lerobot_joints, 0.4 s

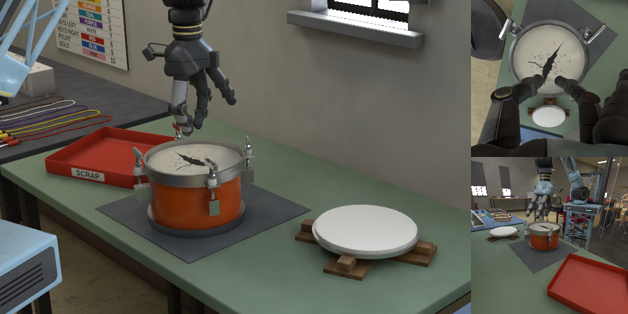R joints 32 33 43 104 -27 54 17, 702 -1 1020, 0 -1 -100, 99 10 0, 20, tips 0 -23 176, 30 125 157, 0 20 179, -30 124 157. Torso joints 495. Camera -557 -877 1555, 79 49 -37, 52 -86 -3
{"j1.pos": 31.8, "j2.pos": 32.9, "j3.pos": 42.5, "j4.pos": 103.9, "j5.pos": -27.5, "j6.pos": 53.8, "j7.pos": 17.0, "grip.pos": 13, "thumb_x.pos": 0.0, "thumb_y.pos": -23.1, "thumb_z.pos": 175.7, "index_x.pos": 30.3, "index_y.pos": 124.9, "index_z.pos": 156.6, "middle_x.pos": 0.0, "middle_y.pos": 20.4, "middle_z.pos": 178.5, "ring_x.pos": -30.3, "ring_y.pos": 124.2, "ring_z.pos": 157.2, "t1.pos": 495.4}

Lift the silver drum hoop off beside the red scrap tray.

{"j1.pos": 31.9, "j2.pos": 32.8, "j3.pos": 42.6, "j4.pos": 103.9, "j5.pos": -27.4, "j6.pos": 53.7, "j7.pos": 17.0, "grip.pos": 100, "thumb_x.pos": 0.0, "thumb_y.pos": -106.2, "thumb_z.pos": 166.1, "index_x.pos": 30.3, "index_y.pos": 119.3, "index_z.pos": 160.0, "middle_x.pos": 0.0, "middle_y.pos": 107.3, "middle_z.pos": 167.6, "ring_x.pos": -30.3, "ring_y.pos": 120.2, "ring_z.pos": 159.2, "t1.pos": 495.4}
